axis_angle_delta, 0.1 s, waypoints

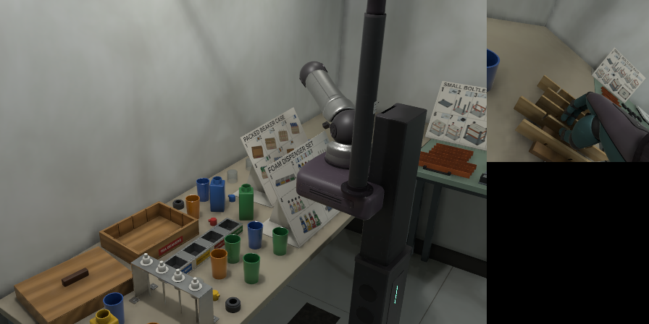R 348 -580 69, 1 -12 -99, 8 -99 12, 12, tips 15 33 125, 24 60 125, 6 60 126, -10 40 66, -21 39 59. Base. Camera -637 1313 1026, 59 -69 -43, -76 -65 0

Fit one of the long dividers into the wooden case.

position: 0.0 0.0 -0.8; rotation: -0.81 -0.39 -0.44 0.1; index: 0.0 0.0 0.0; middle: 0.0 0.0 0.0; ring: 0.0 0.0 0.0; little: -0.1 0.0 0.0
base: 0.0 0.0 0.0
